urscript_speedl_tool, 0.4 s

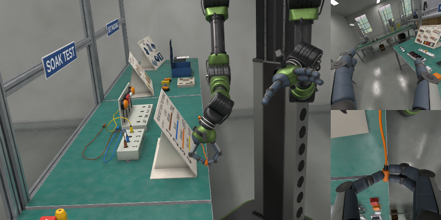R 100 663 1265, 2 99 -17, 100 -2 -2, 6, tips 0 -11 127, 12 13 130, -12 11 130. L 316 304 973, -23 7 -97, -87 43 23, 126, tips 0 75 145, 12 -74 147, -12 -74 147. Base. Camera 1556, -3 32 95, 100 9 0

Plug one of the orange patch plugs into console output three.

speedl(in_tool([-0.057, 0.092, -0.250, -0.17, -0.01, -0.26]), a=5) # right
rq_move(255) # right
set_thumb([0.000, 0.012, -0.010]) # right
set_index([0.000, -0.013, -0.011]) # right
set_middle([0.000, -0.011, -0.009]) # right
speedl(in_tool([0.000, 0.000, 0.000, 0.00, 0.00, 0.00]), a=5) # left
rq_move(0) # left
set_thumb([0.000, 0.000, 0.000]) # left
set_index([0.000, 0.000, 0.000]) # left
set_middle([0.000, 0.000, 0.000]) # left
set_base([0.000, 0.000, 0.000])
